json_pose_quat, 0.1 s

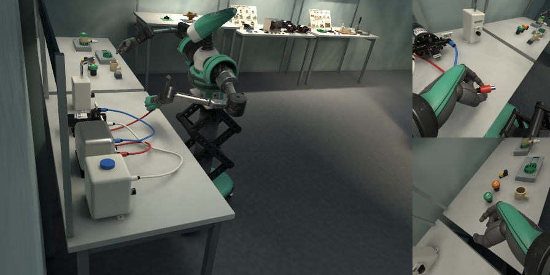R 482 -368 225, 67 42 -62, 33 -91 -26, 21, tips 15 22 125, 15 72 125, 6 44 74, -10 40 66, -22 39 59. L 410 197 104, -39 -58 -71, -88 46 11, 6, tips 14 -32 124, 15 -62 126, 7 -45 63, -10 -43 56, -22 -42 51. Base. Camera 981 1911 918, -41 -78 -47, -91 40 13
{"right": {"position": [0.482, -0.368, 0.225], "rotation": [0.188, -0.893, -0.102, -0.395], "gripper": 0.021, "thumb": [0.015, 0.022, 0.125], "index": [0.015, 0.072, 0.125], "middle": [0.006, 0.044, 0.074], "ring": [-0.010, 0.040, 0.066], "little": [-0.022, 0.039, 0.059]}, "left": {"position": [0.410, 0.197, 0.104], "rotation": [0.348, 0.498, -0.780, 0.150], "gripper": 0.006, "thumb": [0.014, -0.032, 0.124], "index": [0.015, -0.062, 0.126], "middle": [0.007, -0.045, 0.063], "ring": [-0.010, -0.043, 0.056], "little": [-0.022, -0.042, 0.051]}, "base": [0.000, 0.000, 0.000]}

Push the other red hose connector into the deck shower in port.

{"right": {"position": [0.481, -0.372, 0.224], "rotation": [0.190, -0.893, -0.101, -0.396], "index": [0.015, 0.071, 0.126], "ring": [-0.010, 0.041, 0.065], "little": [-0.021, 0.039, 0.059]}, "left": {"position": [0.410, 0.193, 0.105], "rotation": [0.346, 0.498, -0.781, 0.148], "gripper": 0.000, "thumb": [0.017, -0.051, 0.118], "index": [0.018, -0.044, 0.119], "ring": [-0.010, -0.042, 0.056], "little": [-0.021, -0.041, 0.051]}, "base": [-0.005, -0.028, 0.000]}
